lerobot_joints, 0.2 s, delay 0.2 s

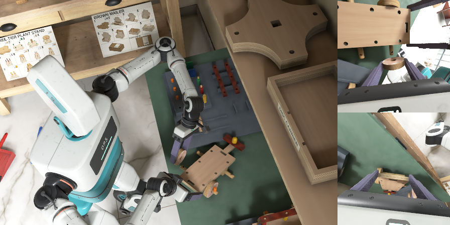R joints 99 29 -108 116 -103 46 -152, 425 31 86, 22 47 -86, -91 42 0, 110. L joints 87 61 -94 116 -67 71 30, 350 152 88, -21 -45 -87, -27 -82 50, 74. Torso joints 286. Base. Camera 735 -601 1587, -27 52 -81, 95 30 -12
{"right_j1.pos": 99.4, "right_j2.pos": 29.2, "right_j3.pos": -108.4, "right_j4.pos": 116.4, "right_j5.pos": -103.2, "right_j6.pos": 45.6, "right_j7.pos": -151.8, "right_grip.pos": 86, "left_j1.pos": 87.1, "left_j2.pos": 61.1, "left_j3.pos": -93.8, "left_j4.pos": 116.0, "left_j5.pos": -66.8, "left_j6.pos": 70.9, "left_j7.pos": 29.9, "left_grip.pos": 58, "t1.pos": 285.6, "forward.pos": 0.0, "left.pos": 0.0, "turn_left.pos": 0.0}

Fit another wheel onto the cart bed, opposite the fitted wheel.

{"right_j1.pos": 99.4, "right_j2.pos": 29.3, "right_j3.pos": -108.4, "right_j4.pos": 116.5, "right_j5.pos": -103.4, "right_j6.pos": 45.6, "right_j7.pos": -151.7, "right_grip.pos": 78, "left_j1.pos": 81.0, "left_j2.pos": 58.9, "left_j3.pos": -94.8, "left_j4.pos": 113.4, "left_j5.pos": -67.7, "left_j6.pos": 66.5, "left_j7.pos": 21.4, "left_grip.pos": 49, "t1.pos": 285.8, "forward.pos": -0.1, "left.pos": 0.1, "turn_left.pos": 0.0}
